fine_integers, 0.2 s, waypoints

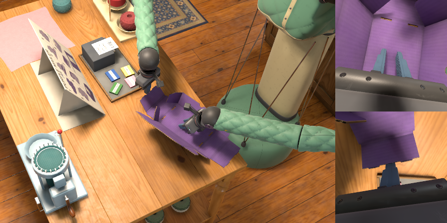R 763 -134 52, 0 -1 -100, 97 23 0, 0. L 722 80 18, 13 -58 -81, -98 -21 0, 23. Base. Camera 1531 851 1641, -40 -43 -81, -79 61 6
76277,-13396,5205,19467,24585,-67,0,72184,7980,1811,20682,-16781,6821,2333,0,0,0

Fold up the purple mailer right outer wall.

75939,-11948,5247,20490,25873,2136,0,72040,7769,670,20667,-16793,6737,2370,-2,8,-4
